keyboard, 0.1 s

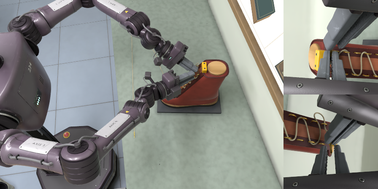R 126 831 569, 86 11 50, 3 -98 18, 12. L 141 832 600, 79 46 -40, -49 87 3, 3. Base. Camera 1103, -7 86 51, 100 8 0

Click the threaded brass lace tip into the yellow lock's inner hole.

R> a3 f1 s11 i1 q1 j1 L> d1 r1 i1 e1 l1 x3
